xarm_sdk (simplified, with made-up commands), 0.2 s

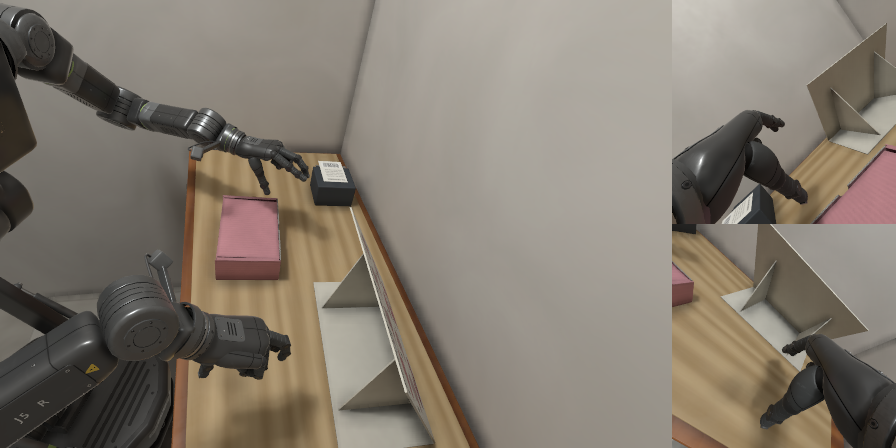R 539 -150 159, 7 4 -100, 90 43 8, 96, tips 15 -13 123, 24 101 126, 6 106 125, -10 40 66, -21 40 60. L 518 290 194, 66 -12 -75, -73 13 -67, 96, tips 15 12 123, 24 -106 124, 7 -107 125, -10 -41 66, -21 -39 60. Base. Camera 604 -432 716, 6 76 -65, 98 8 19
right.set_servo_cartesian([538.9, -149.5, 159.1, 175.4, -0.1, 115.4])
right.set_gripper_position(850)
right.move_thumb(15.1, -12.5, 122.9)
right.move_index(23.9, 101.4, 125.7)
right.move_middle(6.5, 106.5, 125.2)
right.move_ring(-9.7, 40.0, 65.9)
right.move_little(-21.0, 39.5, 59.5)
left.set_servo_cartesian([517.5, 289.6, 193.8, -138.2, -0.1, -99.9])
left.set_gripper_position(850)
left.move_thumb(15.3, 12.0, 123.1)
left.move_index(23.7, -105.9, 124.2)
left.move_middle(6.8, -106.6, 125.2)
left.move_ring(-9.9, -40.6, 65.8)
left.move_little(-21.4, -38.8, 59.7)
base.move(0.0, 0.0, 0.0)

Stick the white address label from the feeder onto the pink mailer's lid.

right.set_servo_cartesian([539.5, -149.5, 143.2, 175.2, 0.0, 115.4])
right.move_thumb(14.7, -12.4, 122.5)
right.move_index(24.2, 105.3, 124.8)
right.move_middle(6.5, 106.6, 125.2)
right.move_ring(-9.8, 40.0, 65.8)
right.move_little(-20.8, 39.6, 59.7)
left.set_servo_cartesian([516.6, 289.3, 177.5, -138.1, 0.0, -99.9])
left.set_gripper_position(849)
left.move_thumb(15.3, 12.1, 123.3)
left.move_index(23.7, -105.9, 124.4)
left.move_middle(6.8, -106.7, 125.2)
left.move_ring(-9.9, -40.7, 65.9)
left.move_little(-21.2, -38.8, 59.7)
base.move(-0.1, -0.1, 0.0)
